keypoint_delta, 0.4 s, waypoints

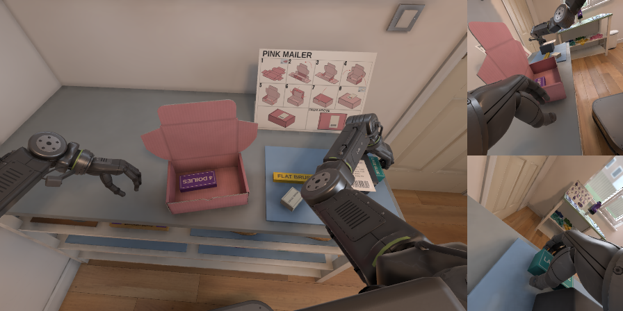R 482 592 462, 8 100 1, 99 -8 -13, 54, tips 13 6 105, 18 73 105, 4 73 105, -11 73 103, -23 75 92. L -288 516 301, 27 92 -28, -89 13 -43, 25, tips 12 -21 105, 17 -58 105, 3 -59 105, -10 -59 102, -24 -61 91. Base. Head -11 50. Camera 623, 0 77 64, 100 0 0

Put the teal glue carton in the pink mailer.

R500500500510499498490501501t500505500i500495500m500495500r500495500l500495500 L500500500496501498504500502t500500500i500501500m500500500r500500500l500501500 B500500500
